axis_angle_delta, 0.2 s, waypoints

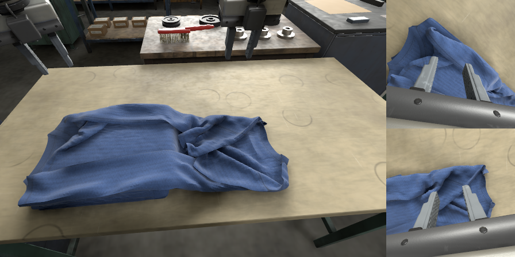R 536 -107 1052, 17 1 -99, 8 -100 1, 39. L 496 309 1044, 16 1 -99, 53 -84 7, 42. Base. Head 0 49. Camera 118 0 1255, 66 0 -75, 0 -100 0

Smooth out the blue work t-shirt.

right position: 0.0 0.0 0.0
left position: -0.1 0.8 -1.3; rotation: -0.17 0.06 0.98 7.9; gripper: 4.3
base: 0.0 0.0 0.0
